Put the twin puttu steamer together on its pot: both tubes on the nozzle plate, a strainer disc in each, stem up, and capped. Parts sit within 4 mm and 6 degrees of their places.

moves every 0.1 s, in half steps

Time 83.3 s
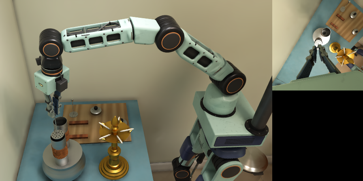C538 R437665428490599507554500584010e530592444

hold
R498506500
R498514500
R498522502
R500528502
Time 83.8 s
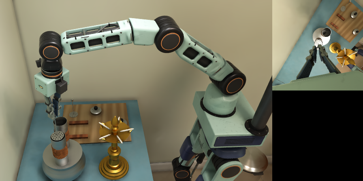C538 R437668428490599507554500584010e530592444

R500542500
R500556498
R500564498
R500568500
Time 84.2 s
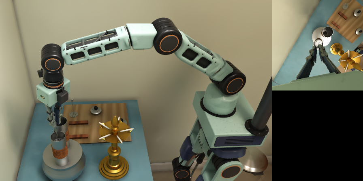C538 R437679428490599507554500584010e529594444

R500568500
R500566500
R502560500
R500548500
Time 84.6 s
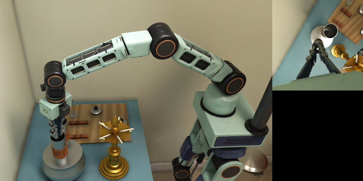C538 R437694428490599507554500584010e526598443

R500530500
R500516500
hold
hold
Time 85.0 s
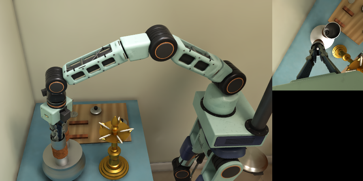C538 R437698428489599507554500584010e526599442

hold
R500502500500500498510
R500502500500500498506
hold
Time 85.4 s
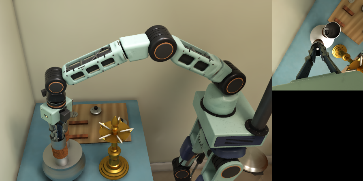C538 R437698428490599507554500584016e525600443

hold
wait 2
R500492500
R500480502
R501454504
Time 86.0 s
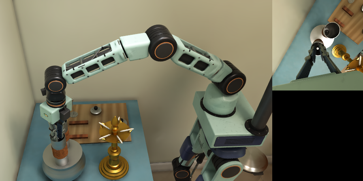C538 R437697428490599507554500584016e526599443

R498432513
R498430535
R497444562500500500503
R494472587
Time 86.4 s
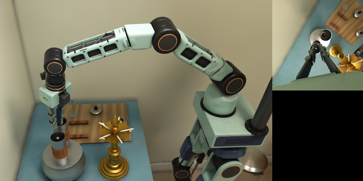C538 R437682436490599506554500584016e528593447

R493498603500500500505
R492520609
R493530605500500500503
R493540603
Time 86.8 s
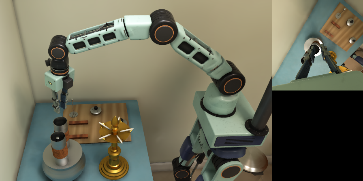C538 R435685459490599506554500584024e527592458

R492544601502500500503
R494548601
R494550601
R494550599
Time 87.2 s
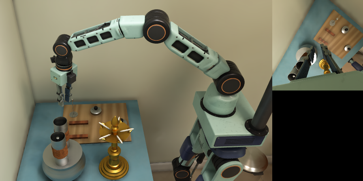C538 R434695481491599506554500584027e523597468

R492552599
R492552599
R494552599
R494554599
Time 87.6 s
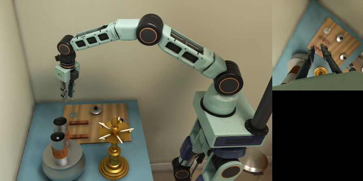C538 R433707502491599506554500584027e519606479

R493554595
R493552585
R495546572
R497536551
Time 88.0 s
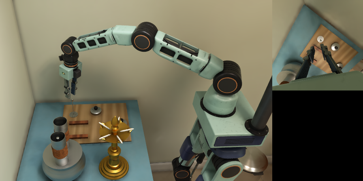C538 R431718521491599506554500584027e516619490

R498526531
R497516515
R499510504
hold
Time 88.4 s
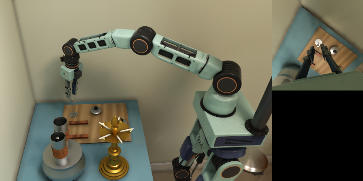C538 R431722525491599506554500584027e516624493

hold
hold
R500500500
hold
R498508502
